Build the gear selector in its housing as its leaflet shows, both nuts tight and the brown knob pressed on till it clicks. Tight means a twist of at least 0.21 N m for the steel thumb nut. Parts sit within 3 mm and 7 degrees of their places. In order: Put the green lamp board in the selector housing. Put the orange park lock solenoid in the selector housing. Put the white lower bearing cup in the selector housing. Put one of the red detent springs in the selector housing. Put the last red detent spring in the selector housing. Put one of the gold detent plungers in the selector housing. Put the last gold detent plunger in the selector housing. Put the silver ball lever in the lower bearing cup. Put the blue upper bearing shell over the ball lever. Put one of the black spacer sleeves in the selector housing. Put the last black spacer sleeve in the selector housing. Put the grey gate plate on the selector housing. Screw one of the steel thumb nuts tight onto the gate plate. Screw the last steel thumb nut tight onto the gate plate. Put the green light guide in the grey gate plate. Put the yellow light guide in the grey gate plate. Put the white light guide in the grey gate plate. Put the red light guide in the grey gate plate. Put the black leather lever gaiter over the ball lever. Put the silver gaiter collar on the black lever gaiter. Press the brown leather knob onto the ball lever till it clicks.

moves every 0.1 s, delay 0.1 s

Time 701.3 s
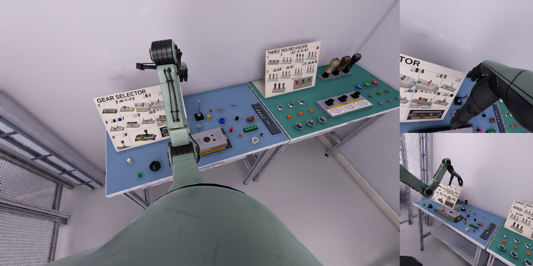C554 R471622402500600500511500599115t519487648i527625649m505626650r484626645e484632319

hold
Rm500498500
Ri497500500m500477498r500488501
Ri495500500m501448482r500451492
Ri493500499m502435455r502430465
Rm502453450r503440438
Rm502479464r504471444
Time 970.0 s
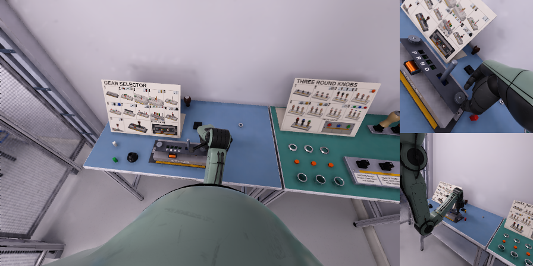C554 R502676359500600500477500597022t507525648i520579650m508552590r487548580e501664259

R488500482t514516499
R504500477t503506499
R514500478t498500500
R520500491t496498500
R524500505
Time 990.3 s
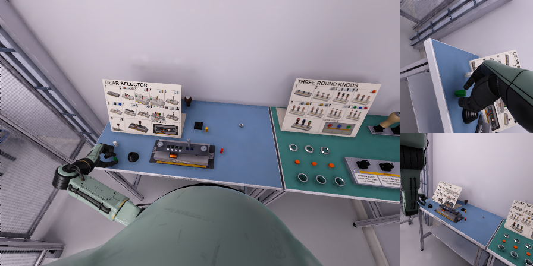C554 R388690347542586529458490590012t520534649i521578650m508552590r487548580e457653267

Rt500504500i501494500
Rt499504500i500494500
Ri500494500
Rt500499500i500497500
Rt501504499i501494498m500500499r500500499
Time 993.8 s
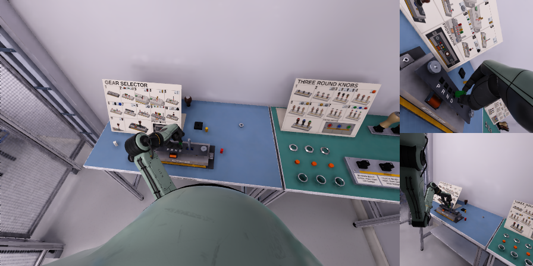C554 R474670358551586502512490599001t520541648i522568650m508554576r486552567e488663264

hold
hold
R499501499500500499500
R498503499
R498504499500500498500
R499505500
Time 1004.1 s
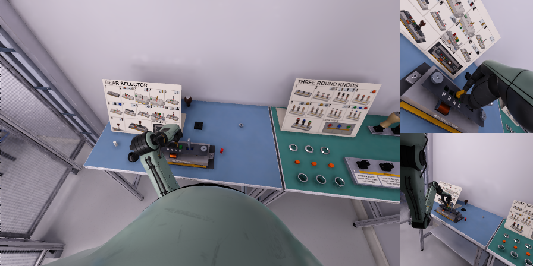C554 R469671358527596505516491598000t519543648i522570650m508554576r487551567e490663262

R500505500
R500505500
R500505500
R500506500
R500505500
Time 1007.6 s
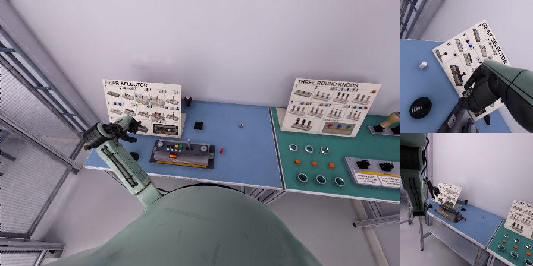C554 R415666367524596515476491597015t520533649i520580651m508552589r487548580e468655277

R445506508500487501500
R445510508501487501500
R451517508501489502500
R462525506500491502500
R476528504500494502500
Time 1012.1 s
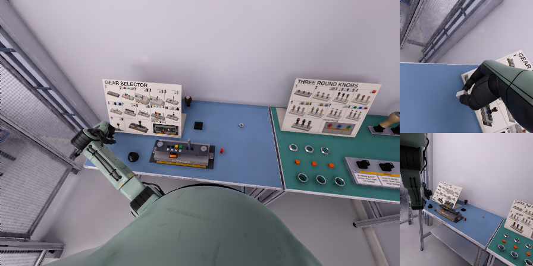C554 R382682371517596521450490586001t519541648i522568650m508553580r487549571e456648282

R542467494500510499500
R550477493500513499500r500501498
R554485492499514499500
R556491492499514499500
R557495492499514499500
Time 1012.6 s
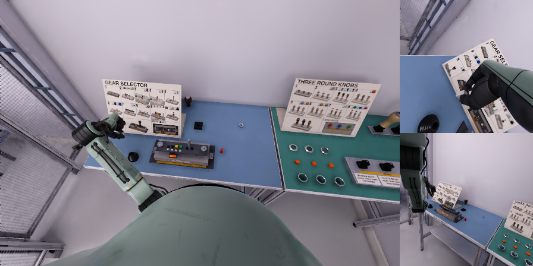C554 R405664368520596518467489594001t519541648i522568650m508554576r487551567e463652280

R557497492499514499500
R557498492500514499500
R558500492500514498500
R558502492499514498500
R557504492499515499500
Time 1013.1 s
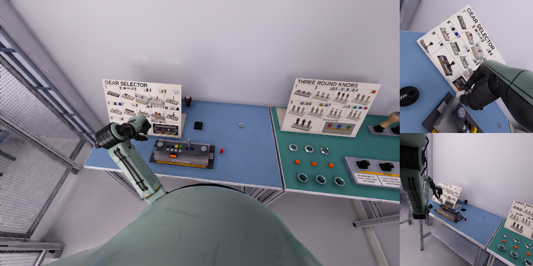C554 R436662363524596512492489599001t519541648i522568650m508554576r487551567e476658274

R553507493500514499500
R546510494500512499500
R534513495499509499500
R518517497t503513497r500501500
R507515499
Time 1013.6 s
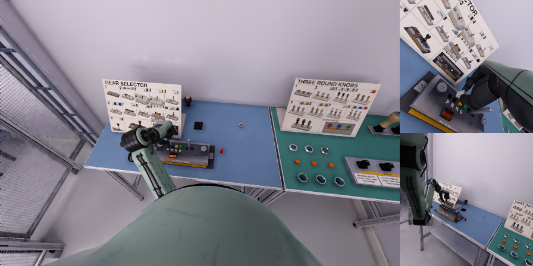C554 R462666359525597506515490598001t519541648i522568650m508554576r487551567e486662267

R502508500
R500503500
hold
hold
hold
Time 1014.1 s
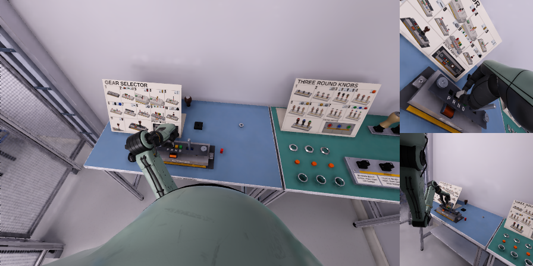C554 R464670359526596505515491598001t520541649i522568650m508554576r487552567e488663264

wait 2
R500501500500501499500
R500502500499501499500
R500503501498500499500
R500503501498501499500
R500503500498501499500
R500504500
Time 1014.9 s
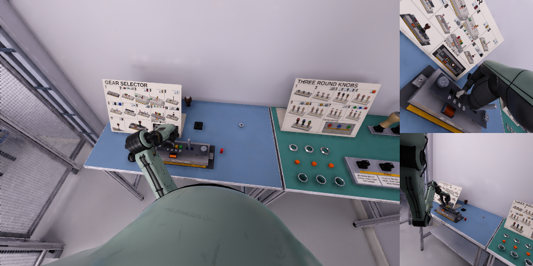C554 R464672359528596503517492598001t520541649i522568650m508554576r487552567e487662265

R500505500
R500505500
R500504500
R500504500
R500505500
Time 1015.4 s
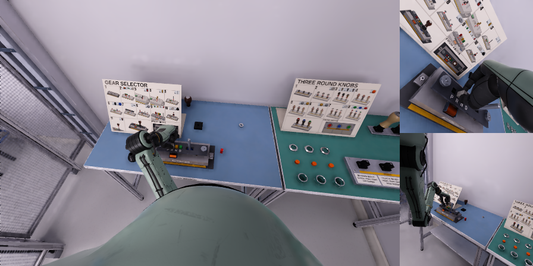C554 R464674359529596502517493598001t520541649i522568650m508554576r487552567e488663265

R500505500
R500504500
hold
hold
Rt502507498i501494498
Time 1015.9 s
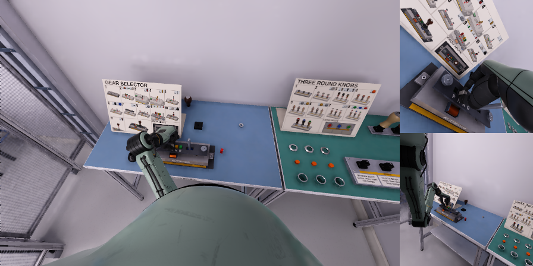C554 R464676359529596502517493598001t520541649i522568650m508554576r487552567e488663264

Rt500499500i500499500
Ri500501500
Rt500499500
Rt500499500i500500499
Rt500498500i500500499
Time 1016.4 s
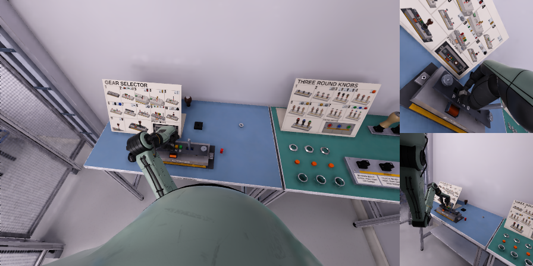C554 R464676359528596502517493598003t519540649i522571651m508554576r487552567e488663264

Rt500494500i499505499m500500501r500500501
Rt500490500i498510500m500501504r500498505
Rt500489500m500500506r500497508
Rt501491500i499505500m500497507r500497508
Rt501493500m500498507r500499507
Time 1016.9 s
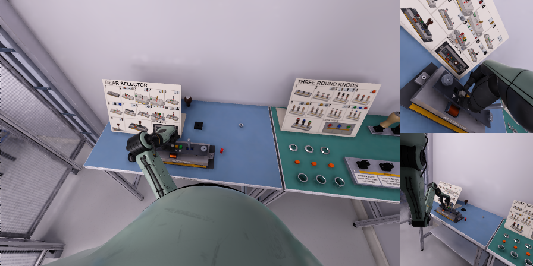C554 R464676359529596502517493598015t519533648i521579650m508554580r487550572e488663264

Ri500499500m500501504
Rt501500500m500501504r500500503
Rt500505500
R500495500m500500502
R500487500t500504500m500500502
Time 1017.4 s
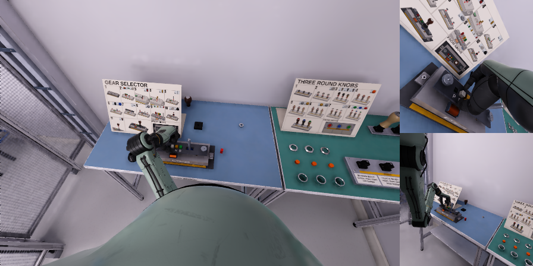C554 R464676359529596502517493598018t520529648i520580650m508553588r487548579e488663264

R505481507
R513479520501501500500
R525481531501503500500
R537487535500504500500
R546493532501505501500
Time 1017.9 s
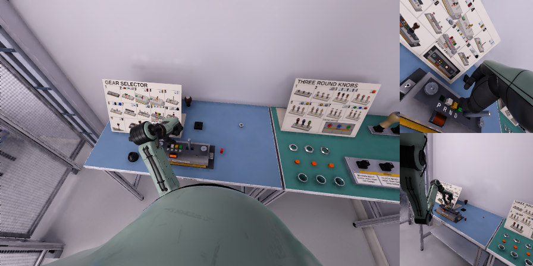C554 R470667367528596502519493598015t520533648i521580650m508552589r487548579e486661272

R552497524501506501500
R555498514502506500500
R557500505502506499500
R557503496501506499500
R555505487501506500500
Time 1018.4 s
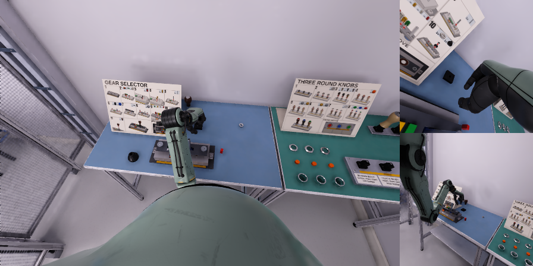C554 R498665378527596500529492595015t520533648i521580650m508552589r487548579e493660278

R551508479502505500500
R546512471502505500500
R537519468501504499500
R525525472500503499500
R514527480
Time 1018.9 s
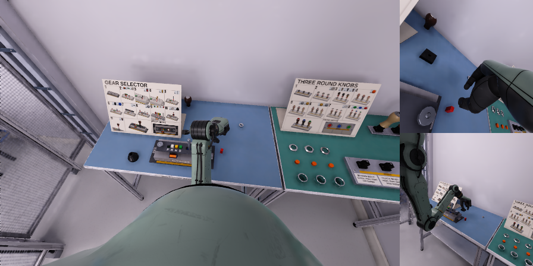C554 R524671366526596499538490592015t520533648i521580650m508552589r487548579e500664264

R506524490
R501517497
R500509500
hold
hold
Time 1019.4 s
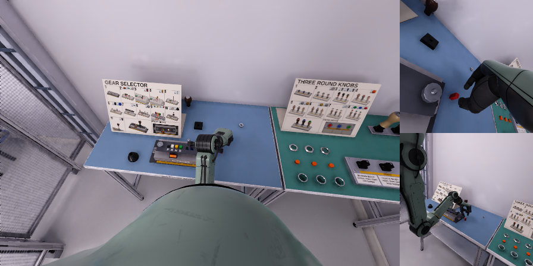C554 R528682360527596499539490592015t520533648i521580650m508552590r487548579e501665254

R500500500
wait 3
R500506500500499500500
R500512500
R500513500500499500500
R500511500
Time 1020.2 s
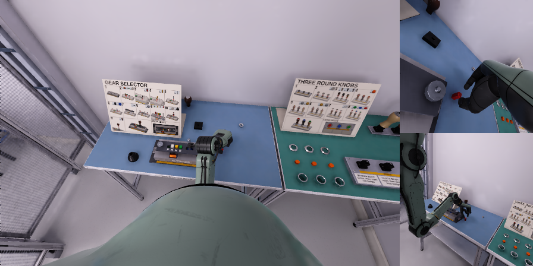C554 R528685360527596499538490592015t520533648i521580650m508552590r487548579e501665252

R500509500
R500508500
R500506500
hold
hold
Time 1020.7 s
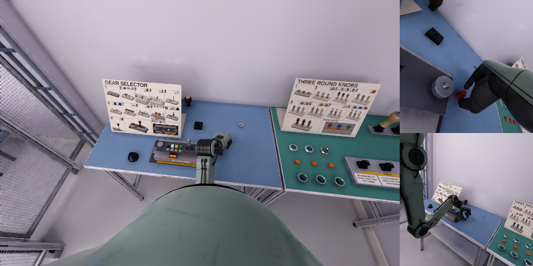C554 R528690360527596499538490592015t520533648i521580650m508552590r487548579e501665250

R500500500
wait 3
Rt499501500i500497500
Rt499503500i500495500
Rt500503500
Rt500503500i500495500
Rt500503500i500495500
Rt500503500i501495500
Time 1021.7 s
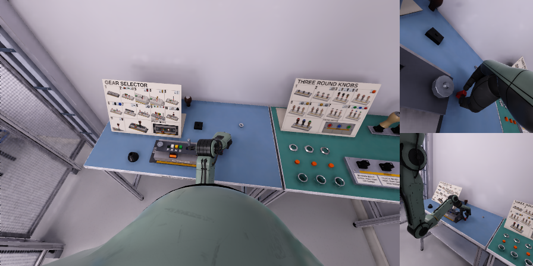C554 R528690360527596499538490592010t519535648i521575650m508553590r487548579e501665250

Rt500503500i501495500
Rt500503500i501495500
Rt500503500i500495500
Rt500502500i500497499
Rt501506498i501493497m500500497r500500498
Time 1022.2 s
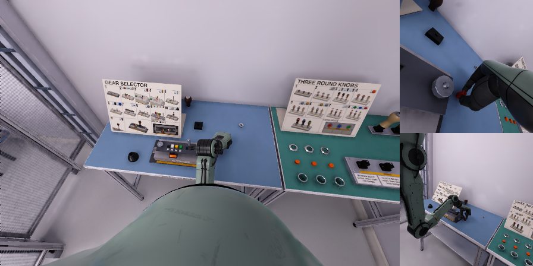C554 R528690360527596499538490592003t519539649i522569651m508553590r487548579e501665250

Rt501511496i502489495m500499496r500500496
Rt501512496i502489495
Rt501513497i502488496m500500496r500500496
R500496500m500500496r500500497
R500489500t502512497m500500496r500500497
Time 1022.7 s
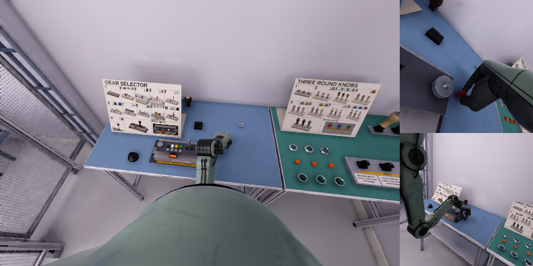C554 R528690360527596499538490592001t519540648i522567649m508552585r487548575e501665250

R498477502m500500496r500501497
R496466507
R489460514500499500500m500500496r500501497
R479461523500498500500
R469467528499497500500m500501497r500501497
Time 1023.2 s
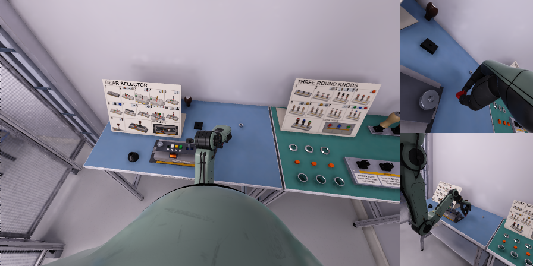C554 R527678362527596500538490592001t519540648i522567650m508552580r487549571e501664259

R460476529499496500500
R454483525500495500500
R450488518500495500500m500501499r500501499
R447493510500495500500
R445496504500495500500
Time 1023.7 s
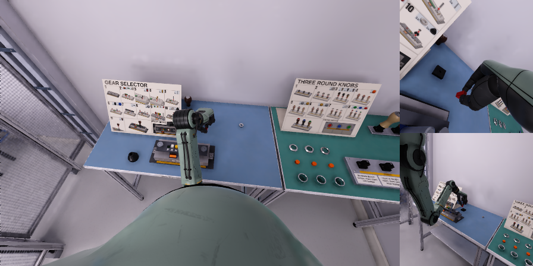C554 R504663377528596501530490595002t519540648i522567650m508554576r487551568e495660277

R445498497500495501500
R446500489500494501500
R449502481500495501500
R452504473500495501500
R459507470500496501500
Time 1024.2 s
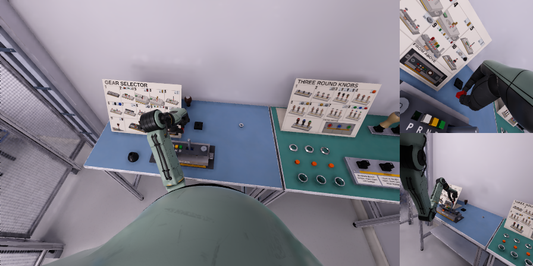C554 R474662374528596504521490597002t519540648i522567650m508554576r487551567e486659277

R469511469499497501500
R480514475499497500500
R491516485
R498514494
R500508499
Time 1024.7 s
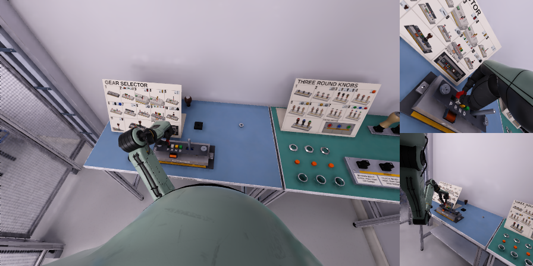C554 R459669360528596506515490598002t519540648i522567650m508554576r487551567e485662267

R500503500
R500501500500500501500
hold
hold
hold
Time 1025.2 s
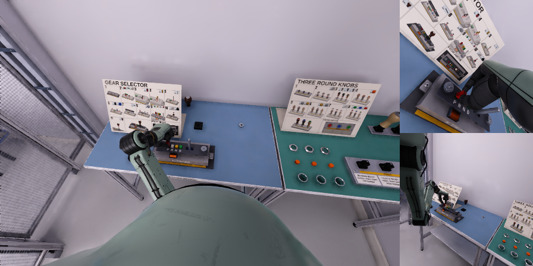C554 R458671359527596505515490598002t519540648i522567650m508554576r487551567e486662266

hold
R501501500500501500500
R501502500499502500500
R501503500
R500504500
R500505500500500499500
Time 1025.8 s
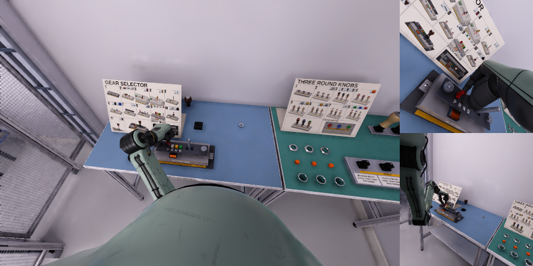C554 R459672360527596504517491598002t519540648i522567650m508554576r487551567e485662266

R500505500
R500505500
R500505500
R500505500
R500505500
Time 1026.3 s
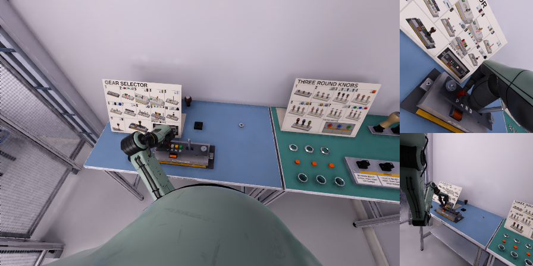C554 R459674360528596504517491598002t519540648i522568650m508554576r487551567e486662265

R500503500
R500501500
hold
hold
Rt501506498i501494498
Rt500499500i500499500
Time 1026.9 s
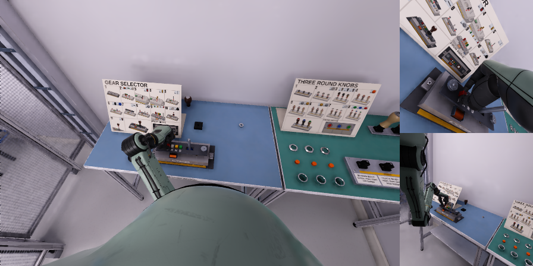C554 R459676360527596504517491598002t519540648i522568650m508554576r487551567e486662265

Ri500501500
hold
Rt500499500i500501500
Ri500501500
Rt500495500i499505500m500500501r500500501
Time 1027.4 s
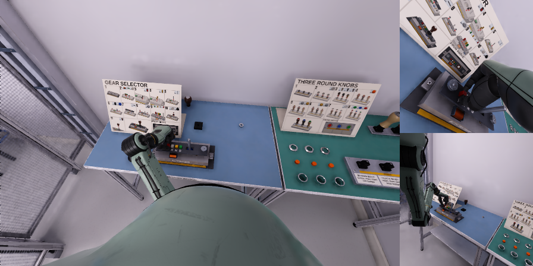C554 R459676360527596504517491598005t519538648i522570650m508554576r487551567e486663265

Rt500494500i499507499m500501504r500498506
Ri499506500m500498508
Rt501496500m500498509r500499506
Rm500499507r500499507
hold
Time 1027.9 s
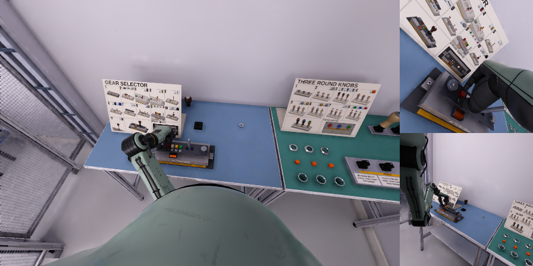C554 R459676360527596504517491598013t519532648i521577650m508552583r487549573e486662265

R500496500m500500503r500499504
R500489500t501500501
R500487500t500502501m499500502r500500501
R500493500t500504500
Rt500504500
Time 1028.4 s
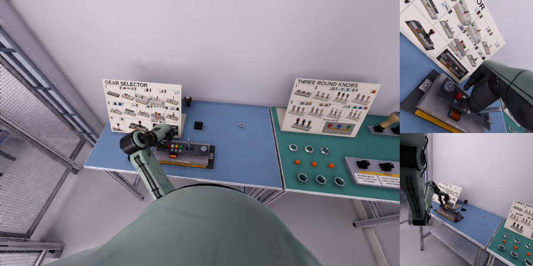C554 R459672360527596504517491598014t520532649i521577650m508552589r487548579e486662266

Rm500500501
hold
Rt499499500i500502500m500500501
Rt499489502i500514502m499501513
Rt499472502i504529503m499512537
Rt500463500i506534501m498546555
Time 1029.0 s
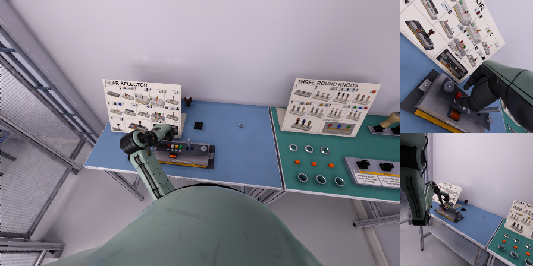C554 R459672360527596504517491598015t519533649i521580651m507552593r487548580e485662266

Rt501464497i505531497m501569544
Rt501476496i507521496m502560521
Rm502528502
Rm501510500
hold
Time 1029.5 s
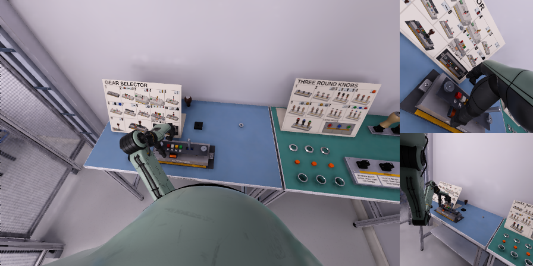C554 R459672360527596504517491598115t520488648i530624649m508622649r487548580e485662266

hold
Rm500501500
hold
R497495499500499501500t500508502i500497501m500497500
R492487498500496502500t500512502i500494501m500493500
R481483497500491503500t500514501i500491500m500490500
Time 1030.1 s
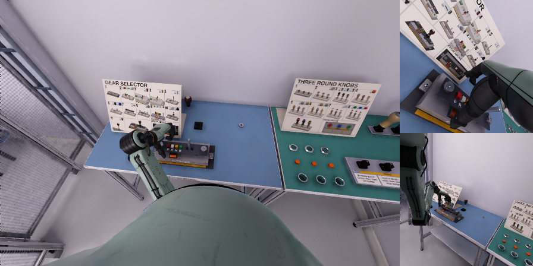C554 R458671359527596504516491598115t520488648i531625649m508625650r487548580e485662267

R466485495499485505500t499512500i500490500m500490500
R455491493498480507500t499509499i500490499m500490500
R450496493497477508500t500509500i500490500m500489500
R448501493496477508500t500505500i500490500m500489500
R447504493496477508500t500505500i500495500m500495500
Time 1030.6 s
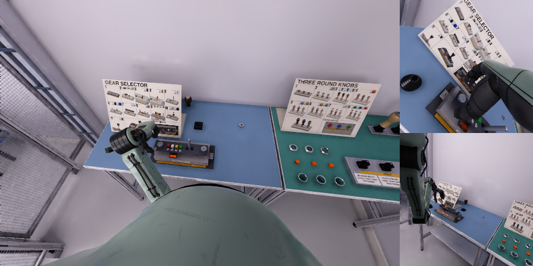C554 R439665357515598508487494599083t519507649i531608650m508609650r487548580e482661269

R449511493495477508500i500495500m500495500
R453520494495478508500i500499500m500499500
R463528495496482507500t500499500i500499500
R478534497497489504500t500501500i500499500m500499500
R490534499498495503500t500505500i500497500m500497500r500500499
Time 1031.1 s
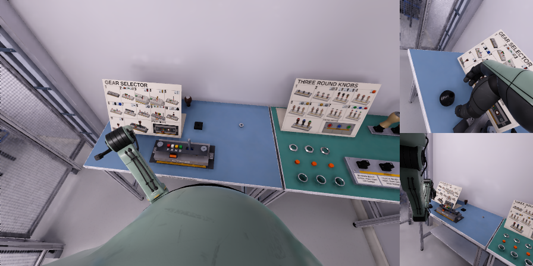C554 R412673353501600503449498586071t519512649i531602650m508602650r487548580e479660271

R496528499t500501500i500499500m500499500r499500500
R500519500t500499500m500499500r500500501
R501510500r500500501
hold
R500501500
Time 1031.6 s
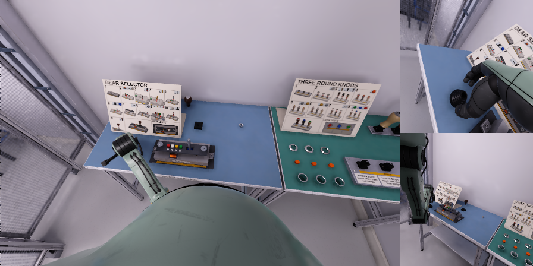C554 R409686353499600501445498584069t519513649i531600650m508600650r486548580e481661268

hold
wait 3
R501501500
R502502499500500499500
R502504499
R501505499
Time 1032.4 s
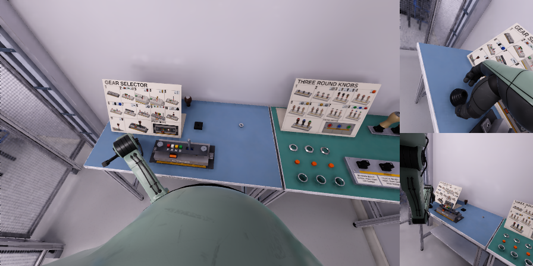C554 R409687352499600501445499584069t519512649i531600650m508600650r486548580e482661268

R501505500
R500505500
R500505500
R500505500
R500505500
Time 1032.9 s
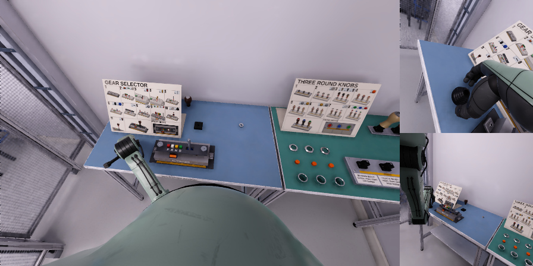C554 R410690352499600501445499584069t519512649i531600650m508600650r486548580e483661267

R500505500
R500505500
R500505500
R500505500
R500505500
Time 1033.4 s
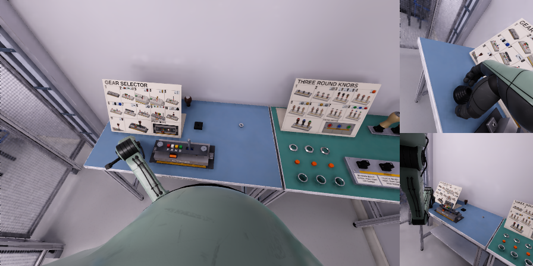C554 R410693352499600501445499584069t519512649i531600650m508600650r486548580e483662266

R500505500
R500505500
R500505500
R500500500
hold
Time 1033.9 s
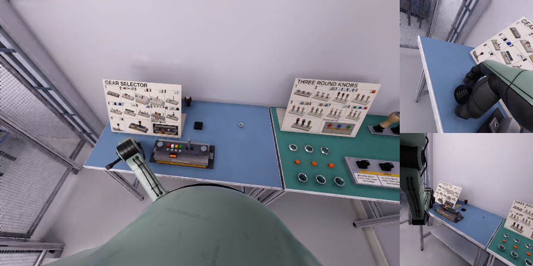C554 R409694353500600501445499584069t519512648i531600650m508600650r486548580e483662266

hold
hold
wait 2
Rt500502500i500499500m500499500
Rt500505500i500495500m500495500
hold
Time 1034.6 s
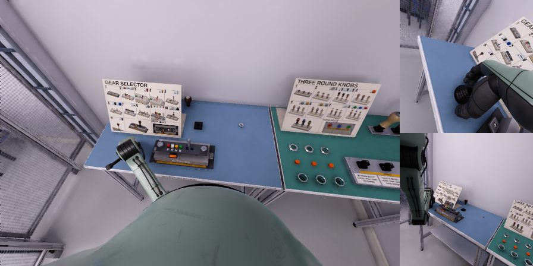C554 R410694352499600501445499584069t519512649i531600650m508600650r486548580e483662266

Rt500505500i500495500m500495500
Rt500505500i500495500m500495500
Ri500495500m500495500
Rt500504500i500495500m500495500
Rt500504500i500495500m500495500
